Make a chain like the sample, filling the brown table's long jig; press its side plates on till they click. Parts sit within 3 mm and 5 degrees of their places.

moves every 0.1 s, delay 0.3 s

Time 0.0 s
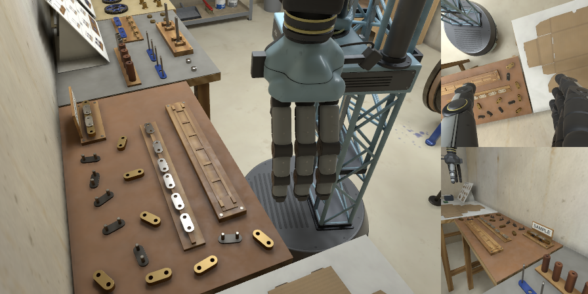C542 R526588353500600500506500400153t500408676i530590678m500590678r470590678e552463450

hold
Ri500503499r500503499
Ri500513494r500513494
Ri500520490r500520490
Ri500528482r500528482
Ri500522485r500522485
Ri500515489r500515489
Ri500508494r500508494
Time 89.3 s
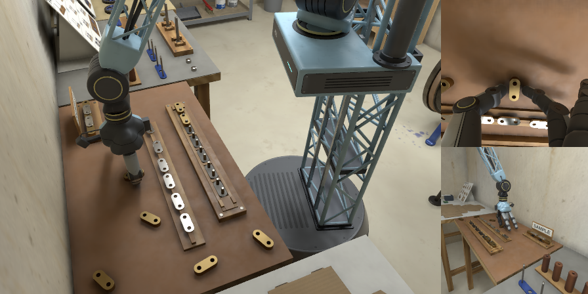C542 R443661408499600501459499591029t500473676i530625657m500525678r470624657e508497424

Rm500495500
Rt500504500m500494500
Rt500504500m500494500
Rt500504500m500494499
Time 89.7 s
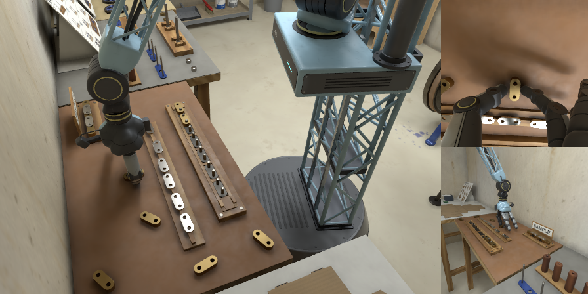C542 R443661408499600501459499591025t500474676i530625657m500522678r470624657e508497424

Rt500501500m500497499
Rt500504499i500497502m500494497r500497502
Rt500507498i500493506m500489496r500493506
R500501501t500508497i500493506m500488495r500493506
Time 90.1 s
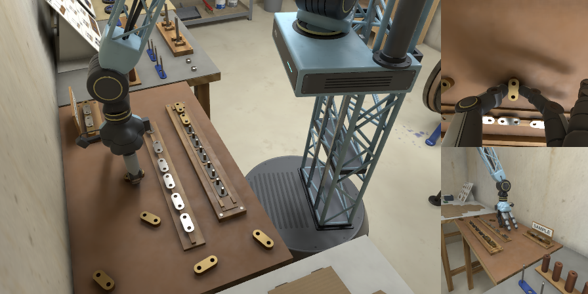C542 R443661408499600501459499591019t500475676i530625657m500518679r470624657e508497424

R500495502501499500500i500492506r500492506
R502486503501496500500i500492506r500492506
R510476509500487501500t500508497i500492506r500492506
R519472518500477501500i500492505r500492505
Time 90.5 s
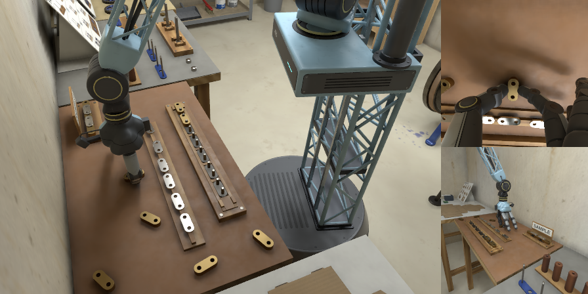C542 R443661408499600501459499591017t500476676i530619662m500516678r470618662e508497424

R527476527500467500500i500492505r500492505
R532483532500459499500i500492505m500489496r500492505
R534490534501456499500i500492505r500492505
R533494534500455500500i500492504r500492504
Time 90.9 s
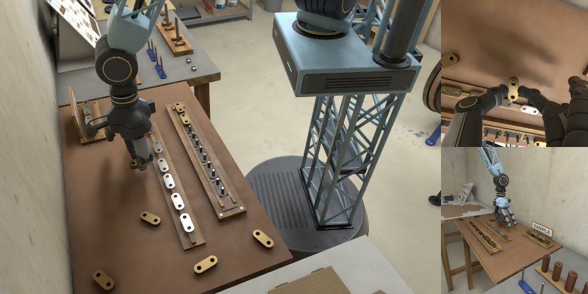C542 R448651413498600501438498579017t500476675i530609669m500516678r470609669e512489430

R534497533500455499500
R534499534500456499500r500495502
R534500533500461499500i500496501r500496502
R532501532501467499500
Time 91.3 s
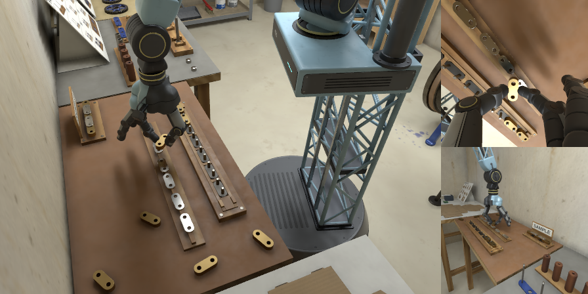C542 R462648427497600500403497525017t500476675i530599674m500516678r470599674e514478447

R525502525501477499500
R517504517500486499500
R508503509500494499500
R503501503
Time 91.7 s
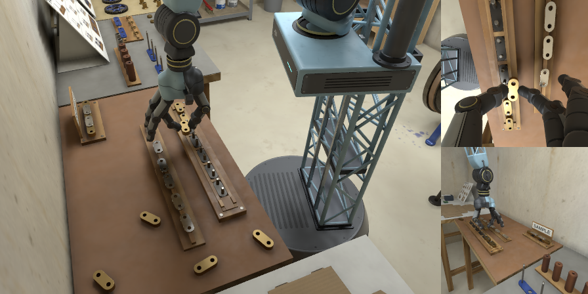C542 R476648441498600500404498471017t500476675i530594676m500516678r470595676e515472461

hold
hold
R498503500500501499500
R497505499500501498500
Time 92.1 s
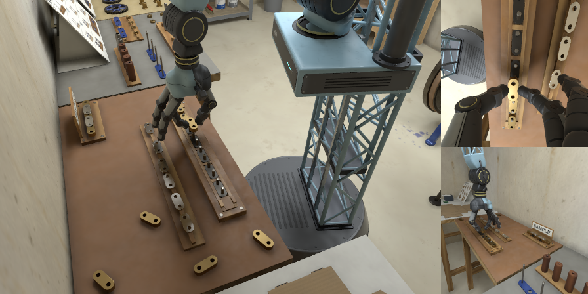C542 R479649444498600499407498463017t500476675i530594676m500516678r470594677e515471464

R498506499
R500504499
R501504500
R500505500
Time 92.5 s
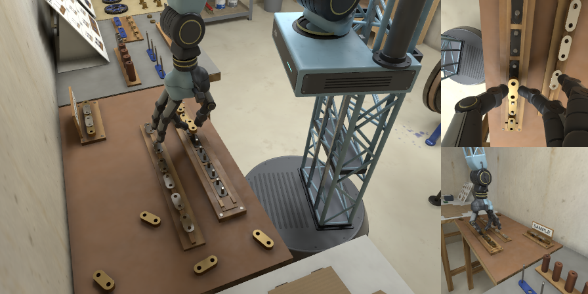C542 R478651444500600500407500463017t500476675i530594676m500516678r470594677e513472464

R499507500
R500508500
R500507500
R500506500
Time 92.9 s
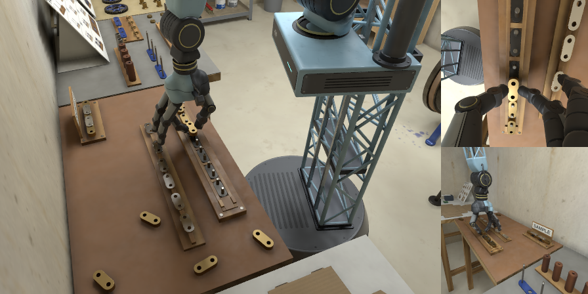C542 R478653444500600500407500464017t500476675i530594676m500516678r470594677e511474463

hold
R500501500
hold
hold
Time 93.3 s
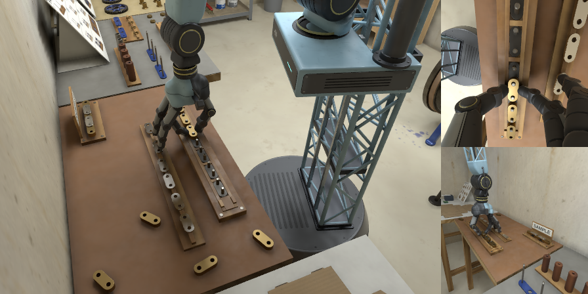C542 R478656444500600500407500464017t500476675i530594676m500516678r470594677e507476461

Rt500504499m500495498
Rt500501500m500499500
Rt500499500m500501500
hold
Rt500499500m500501500
Rt500498500i500502499m500501500r500502499
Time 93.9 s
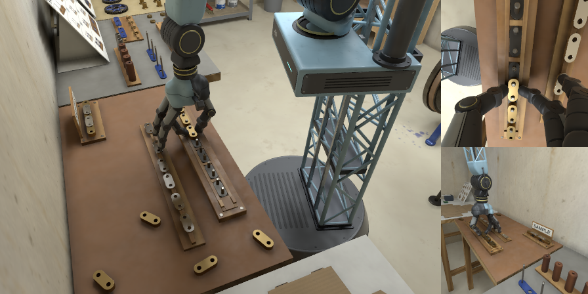C542 R478656444500600500407500464018t500476676i530594676m500517678r470594677e507476461

Rt500495500m500505500
Rm500504500
Rt500497500i500511494m500506500r500512494
Rt500499500i500515492r500519489
R500494499t500501500i500521487r500519488
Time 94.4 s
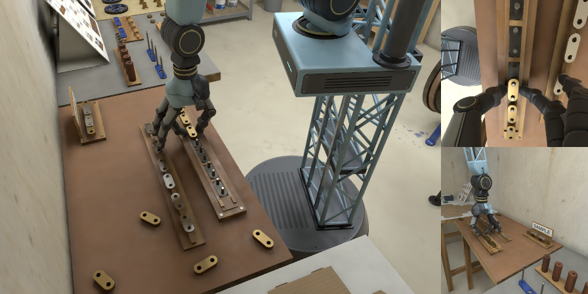C542 R478656444500600500407500464025t500472676i530595675m500521678r470596676e508476461

R500483498500499500500t500502500i500515491r500516489
R497477487500496500500i500510493r500512491
R492479470500493500500i500507495r500508493
R487487454500489500500i500507495r500505496
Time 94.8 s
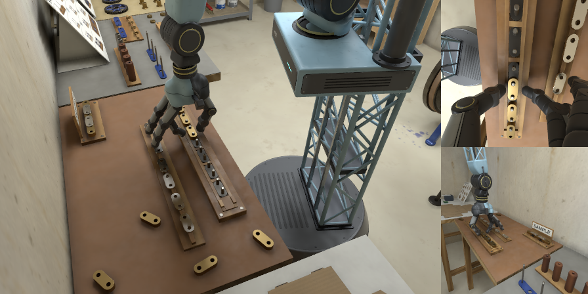C542 R478654444500600499407500463031t500471676i530612666m500525678r470613666e508476462

R485493447500486501500
R485497446500485501500
R485500445500484500500
R484500445499482500500
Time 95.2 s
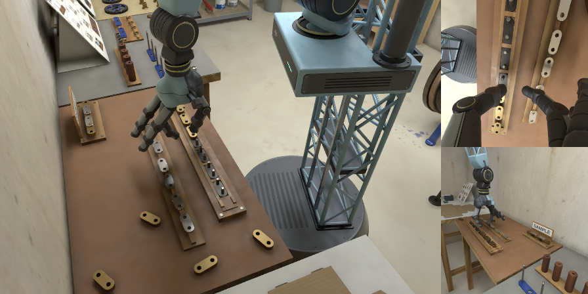C542 R474647430500600499412500452030t500472676i530623658m500525678r470624657e514472461

R484500446499482501500
R485500446499483501500
R485500445499483501500
R485502446499485501500
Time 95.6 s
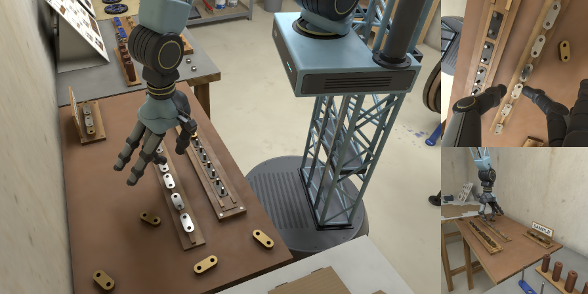C542 R468646406500600500427500432030t500472676i530625657m500525678r470624658e511478451

R486505450499487501500
R489509458499490500500
R492513472499494500500
R496511486499497501500
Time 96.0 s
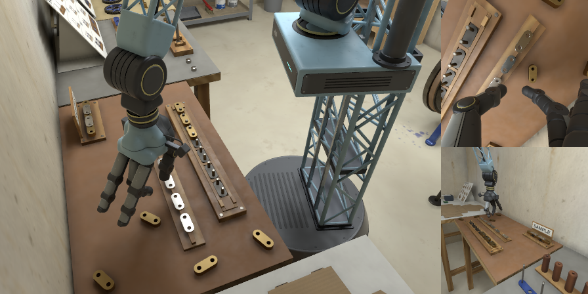C542 R461647380499600499447499415030t500472676i530625657m500525678r470624658e505488439

R499505495
hold
hold
hold
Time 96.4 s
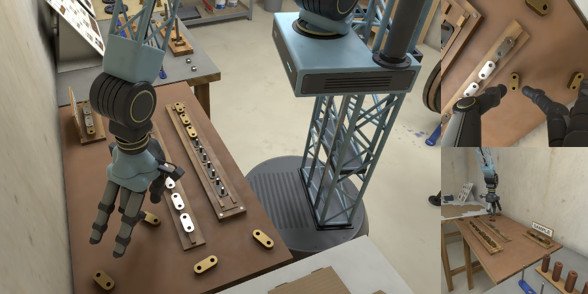C542 R459651372499600499452499412030t500472676i530625657m500525678r470624658e502493435

hold
R500508501
R499516501
R499521501
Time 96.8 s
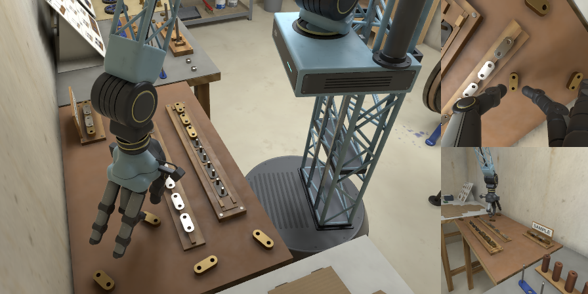C542 R459651372499600499452498412030t500472676i530625657m500525678r470624658e502493434

R499519501
R500514501
R500509500
R501505500
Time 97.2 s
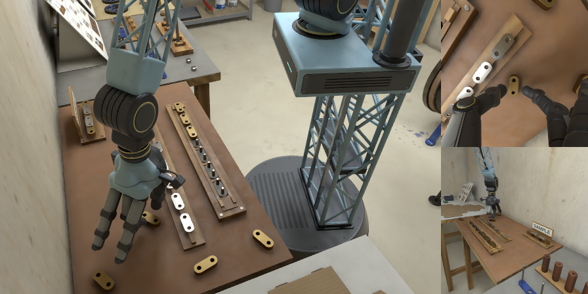C542 R459659373499600499452498412030t500472676i530625657m500525678r470624658e500498432

hold
hold
Rt500503500m500496499
Rt500504500m500494499
Rm500494500
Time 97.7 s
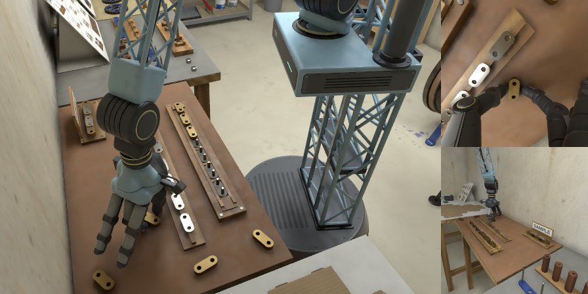C542 R459661373499600499452498412030t500473676i530625657m500525678r470624658e499499431

Rt500504500m500495500
Rt500504500m500496500
Rt500504500m500501500
Rt500501500m500501500
Rt500502499i500499501m500495498
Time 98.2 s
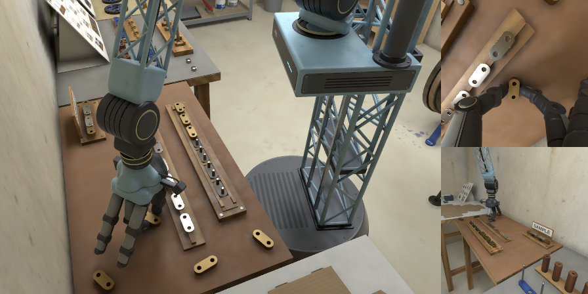C542 R459661373499600499452498412021t500476676i530625657m500519678r470624658e499499431

Rt500505498i500496504m500490497r500497503
Rt500507498i500493506m500487496r500492506
R500497500i500491507r500490508
R500490501t500507498i500490508
R503481507500502500500t500508498i500493505r500492506
R507473516500506500500i500497502r500492505
R512473527500510500500i500498501r500492505
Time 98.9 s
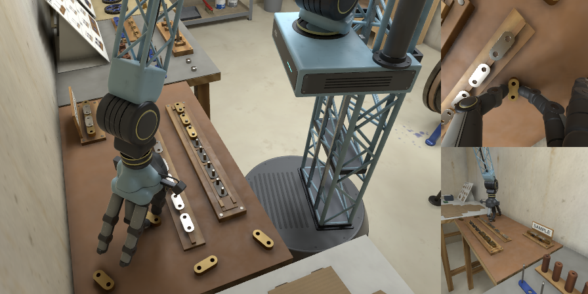C542 R459661373499600499452498412017t500476676i530617664m500517677r470617663e499499431

R517479537500513500500i500497502r500492505
R521487544500515500500i500496503r500492505
R522492547500517499500i500495503r500492504
R522496547500518499500i500498501
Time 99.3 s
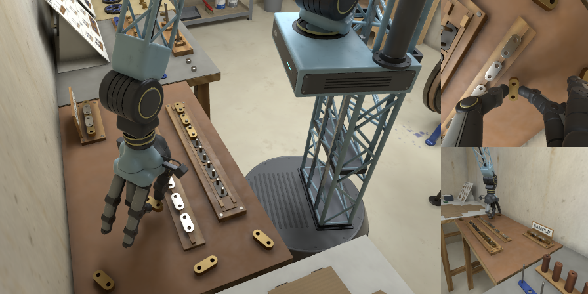C542 R463650381498600499443498418017t500477676i530609670m500517678r470607670e507487439

R521498547501519499500i500501499
R521499547501518499500i500499500r500496502
R522499547501517500500
R521500545500515500500i500496502
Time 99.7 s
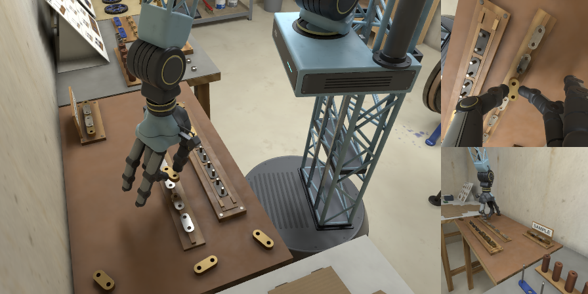C542 R471648398498600498427497432017t500477676i530604673m500517678r470599675e512480445

R520501542500513500500i500495502
R516503535501510499500
R512505525501506499500i500495502
R507504515501503499500i500495502
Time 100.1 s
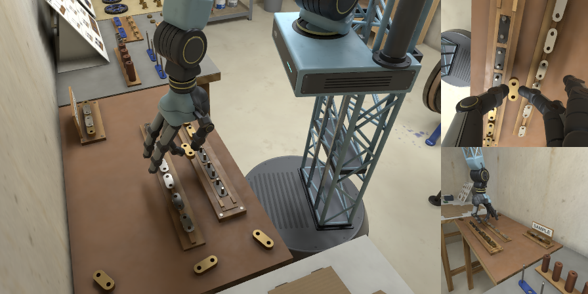C542 R480648418498600498412497453017t500477676i530603673m500517678r470595676e518474452

R502502507
hold
hold
hold
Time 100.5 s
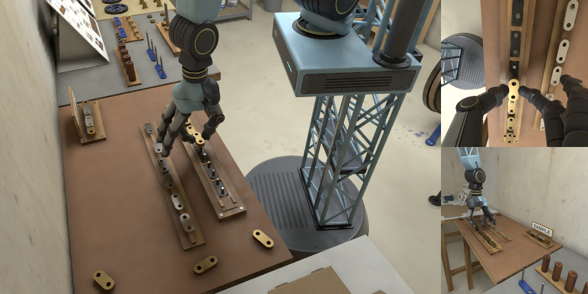C542 R485649429498600499407498462017t500477676i530597675m500517678r470595677e519472455

R499502499501501500500
R499504498
R499505498
R500505500
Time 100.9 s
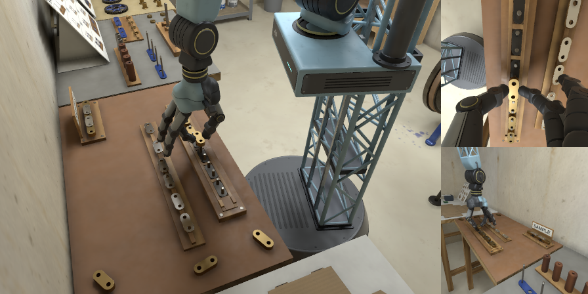C542 R485649430499600499407499462017t500477676i530595676m500517678r470595677e518472455

R500505501
R500505500
R500506500
R500507500
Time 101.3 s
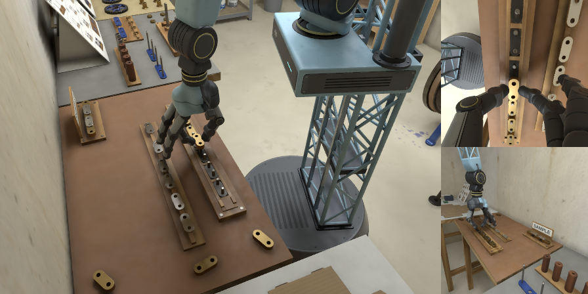C542 R484651429499600500407499463017t500477676i530595676m500517678r470595677e517474453

R500507500
R500506500
R500504500
R500501500
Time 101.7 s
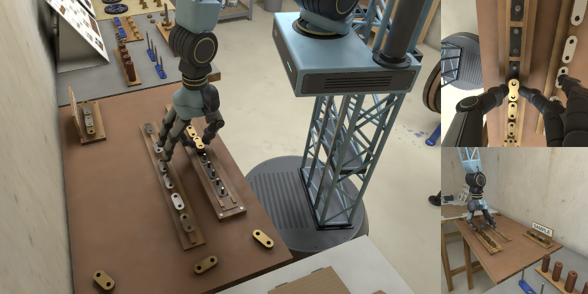C542 R484655429499600500407499463017t500477676i530595676m500517678r470595677e515476451

hold
hold
Rt500506498m500492497
Rt500502499m500497499
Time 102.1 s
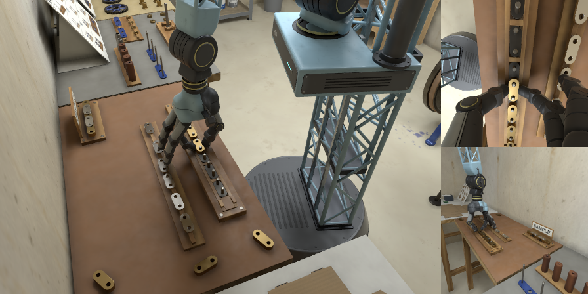C542 R484656429499600500407499463017t500477676i530595676m500517678r470595677e514477450

Rt500499500m500501500
hold
Rt500499500m500501500
Rt500499500
Rt500497500m500503500
Rt500492500i500510495m500508500r500510495
Rt500493500i500519489m500508500r500517491
Rt500496500i500520488r500522486
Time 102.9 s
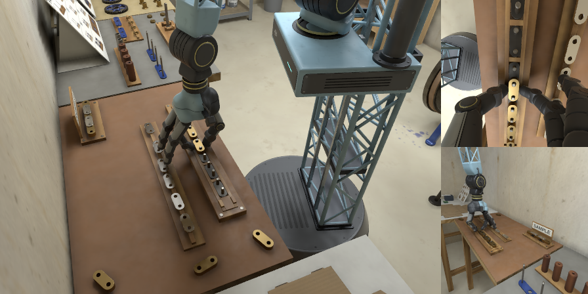C542 R484656429499600500407499463022t500475676i530595676m500520678r470595677e514477450

Ri500519487r500519487
Rt500501500i500513490
R500498500i500508494r500508493
R500490500500501500500i500505496r500504496
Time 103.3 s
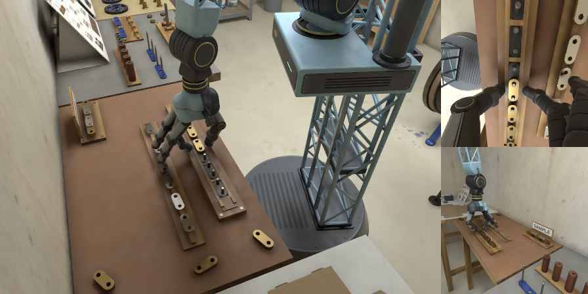C542 R484656429499600500407499463035t500469676i530612666m500527678r470613667e514477450

R499480497500504500500r500503497
R492476483498510499500
R485480468497518499500
R480488458496525500500r500505496
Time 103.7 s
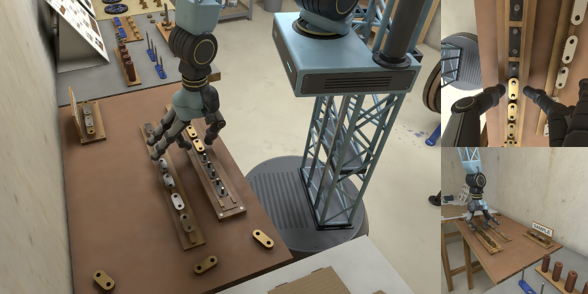C542 R484653429499600500407499464035t500470676i530623658m500528678r470620661e515476451

R480494453494529500500
R479497452493533501500
R478499452493535502500r500501499
R481500454494535504500
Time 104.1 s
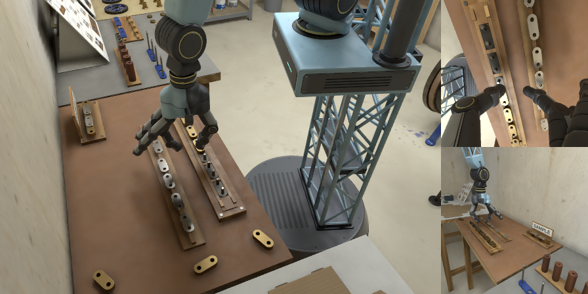C542 R477646412498600495400498499035t500470676i530624657m500528678r470624658e520474449

R482500458494535505500
R484500463495532505500e517510468
R486500467496528505500e519511468
R487501470496526505500e524513465
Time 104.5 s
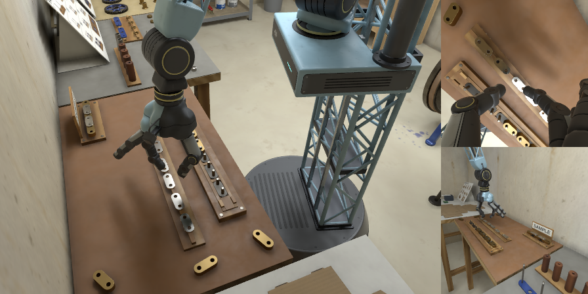C542 R469645395491599489410497543035t500470676i530624657m500528678r470625657e523477439

R488500471497525505500
R488501473498524505500
R489501473499522505500
R489501473499522505500
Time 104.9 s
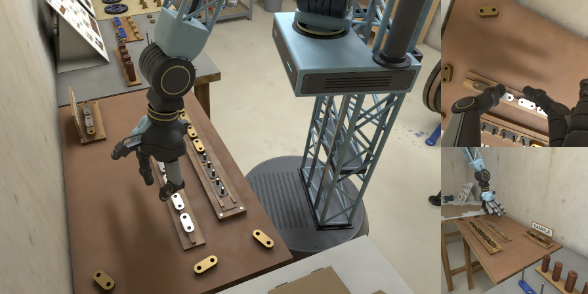C542 R463646381481598489436496577035t500470676i530624657m500528678r470625657e531482425

R488500471499523505500
R486500469499525506500
R485501467500526506500
R485501465501525506500
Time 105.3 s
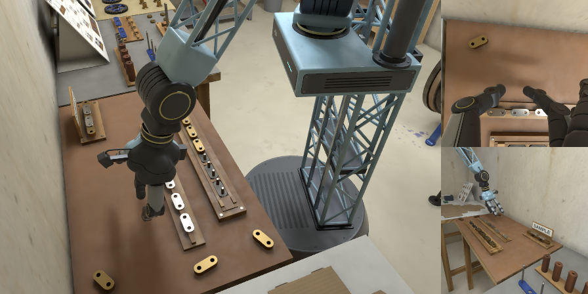C542 R457646367471596496470495595035t500470676i530624657m500528678r470625657e549495404

R484501464501524506500
R484501464501523505500
R483504463501522505500
R482507462501521505500
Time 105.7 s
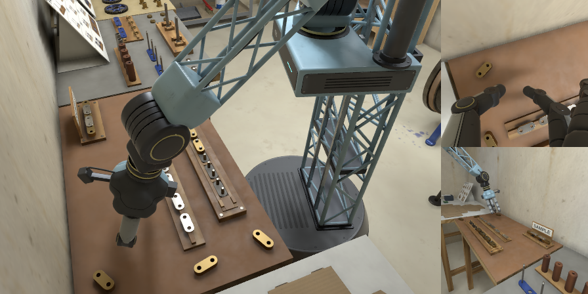C542 R452645354465594507503494600035t500470676i530624657m500528678r470625657e560510391

R485511468501517504500
R490513479501511502500
R494509491500505501500
R498504498
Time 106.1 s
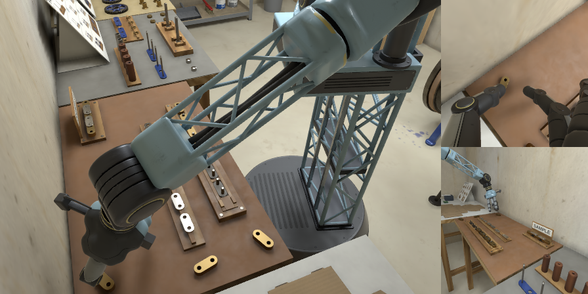C542 R445647338464591520535493594035t500470676i530624657m500528678r470625657e563534378

hold
hold
R500500501500500500500
hold
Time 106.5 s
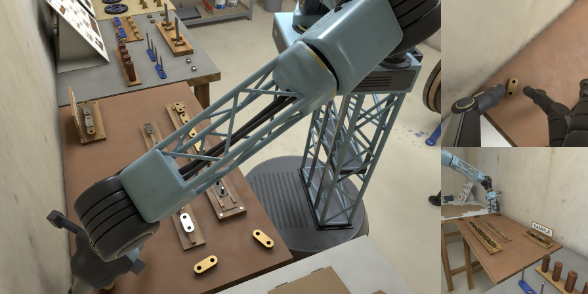C542 R444651335464590524542493591035t500470676i530624657m500528678r470625657e560544375

R499502500
R498509500
R497516500
R497519500
R498517500
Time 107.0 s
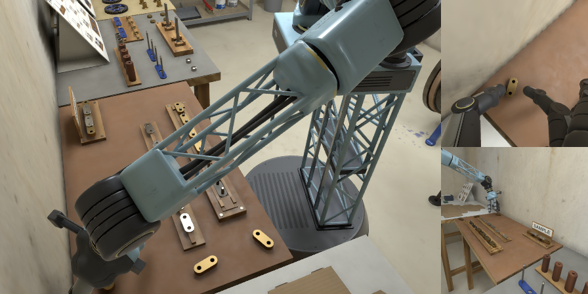C542 R443651335464590524541493591035t500470676i530624657m500528678r470625657e559545375

R499513501
R500507501
R500502501
R500502501
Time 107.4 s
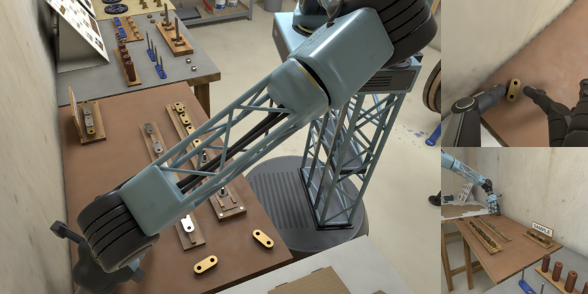C542 R443658334464590524541493591035t500470676i530624657m500528678r470625657e558549374

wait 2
Rt500503500m500497500
Rt500505500m500495500
Rm500495500
Rt500505500m500495500
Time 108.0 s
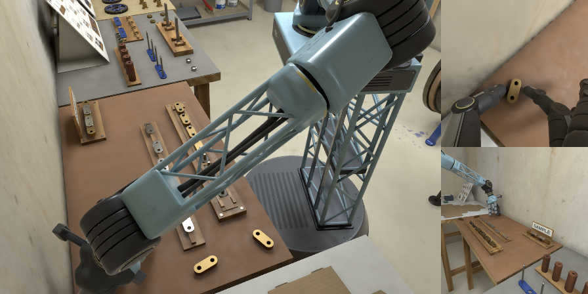C542 R442660334464590523541493591034t500470676i530624657m500528678r470625657e558550374

Rt500505500m500495500
Rt500505500m500495500
Rt500505500m500495500
Rt500505500m500499500
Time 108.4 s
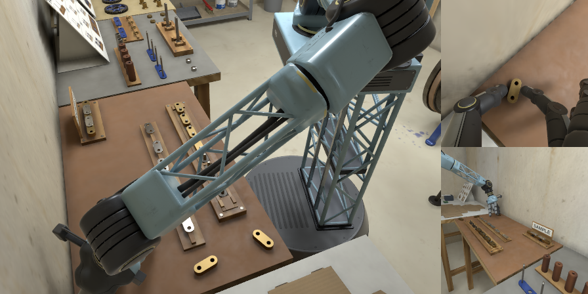C542 R442660334464590523541493591025t500474676i530624657m500522678r470625657e558550374

Rt500501500m500498500
Rt500503499i500498502m500494498r500497502
R501502501500502500500t500503498i500493506m500492497r500494506
R504501500500507500500t500505498r500493506
R509501499501514500500i500492506r500492506
R513501497501520499500i500492506m500495499r500492506
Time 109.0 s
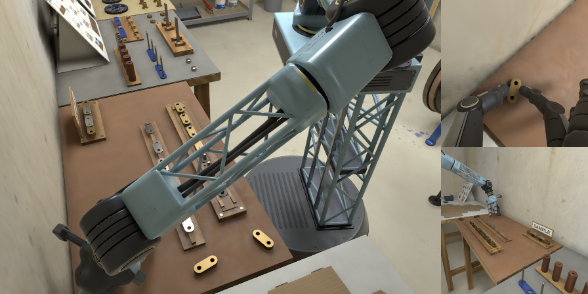C542 R442660334464590523542494590018t500477676i530622659m500518678r470622659e558550374

R514501497500521499500i500492506r500492506e495520496
R511501498500519500500i500492505r500492505e504529495
R508501499500514500500e509536494
R505501499e507528495
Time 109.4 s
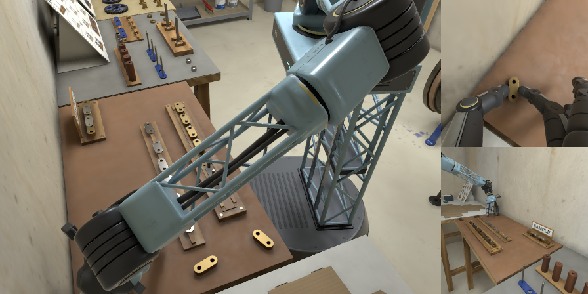C542 R447660334471590532563493577015t500478676i530613666m500516678r470613666e557556372

Ri500498501r500498501e503511498
R501501500
hold
R500501500498500498500t500503499m500497499
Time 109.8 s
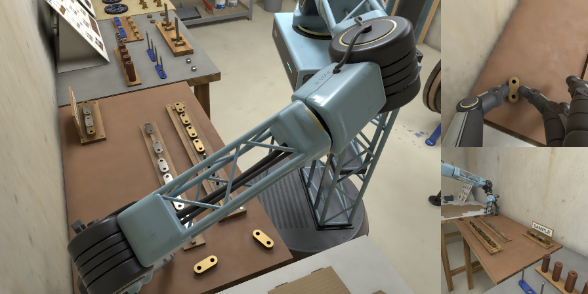C542 R449660333475590535572493569015t500478675i530607670m500516678r470607670e560566371

R500501501493500495500t500501500m500499500
R499502503488500490500t500499500i500501500m500501500r500501500
R498502504482499486500
R497502504480499485500t500499500m500501500
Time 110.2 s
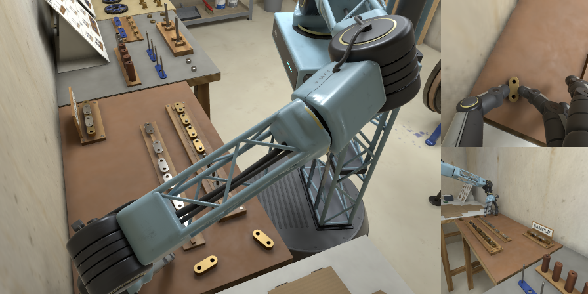C542 R450660333477591533572493569015t500478675i530606670m500516678r470606670e559565371

R499502504482500487500t500498500r500499500
R499502502487500490500t500495500m500503499
R500503501t500492500i500507495m500507499r500507495
R500503500t500492501i500512491m500508500r500513491
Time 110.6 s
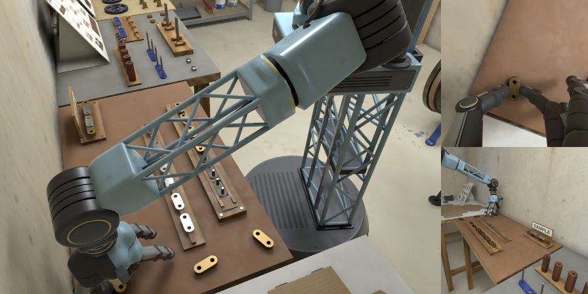C542 R449660334494599510571497571019t500477675i530607670m500519678r470607670e551551374

Rt500491501i500514490m500505500r500513491
Rt500491502i500511492r500511492
R500503500i500506495r500507494
Rt500492502i500503497m500499500
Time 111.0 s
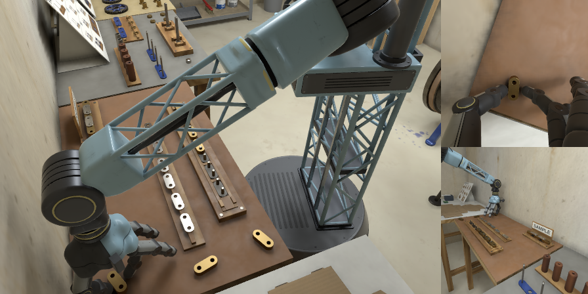C542 R449661334501600501571499571029t500474674i530617663m500526678r470617663e545545377

Rt500497502r500503498
Rt500501502m500496501
Rt500502502
Rt500502501m500496500
